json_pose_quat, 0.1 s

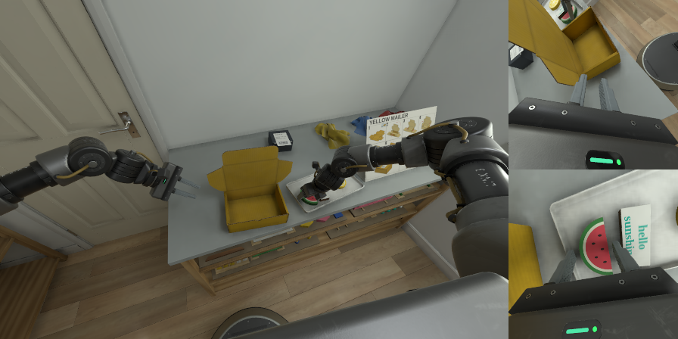R 552 -342 852, 34 5 -94, 15 -99 0, 68. L 535 112 1018, -1 -71 -71, -70 51 -50, 24. Base. Head -11 46. Camera 129 -16 1514, 68 -13 -72, -19 -98 0
{"right": {"position": [0.552, -0.342, 0.852], "rotation": [0.012, -0.982, -0.074, -0.172], "gripper": 0.068}, "left": {"position": [0.535, 0.112, 1.018], "rotation": [0.149, 0.350, -0.855, 0.353], "gripper": 0.024}, "base": [0.000, 0.000, 0.000], "head": [-0.195, 0.807]}

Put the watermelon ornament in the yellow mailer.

{"right": {"position": [0.552, -0.342, 0.843], "rotation": [0.012, -0.982, -0.074, -0.174]}}
